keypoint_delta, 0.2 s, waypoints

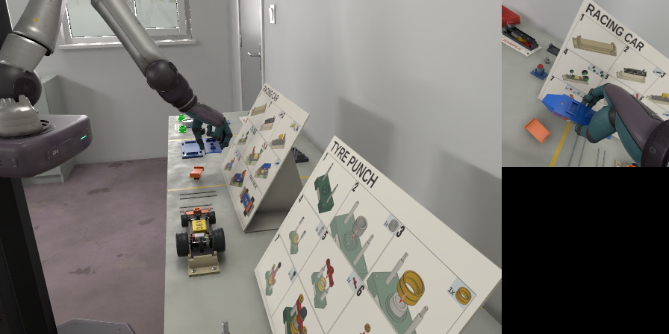R -119 357 1127, -2 99 14, 99 0 16, 36, tips 15 21 124, 24 72 125, 6 72 125, -10 43 56, -22 42 51. Base. Camera 482, -1 35 93, 100 3 0

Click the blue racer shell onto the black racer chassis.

R500501447513499502484500498t504541485i498479494m499480493r500500500l500500500 B500500500
